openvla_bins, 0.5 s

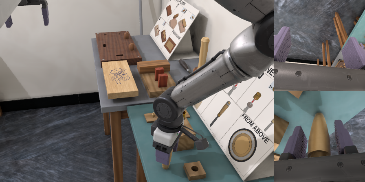R 87 180 771, -1 85 53, -48 46 -74, 52. L -322 -207 779, 0 85 53, 98 -10 17, 94. Camera 623, 0 -85 -53

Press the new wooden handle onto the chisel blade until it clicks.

128 128 128 128 128 128 8 128 128 128 128 128 128 255
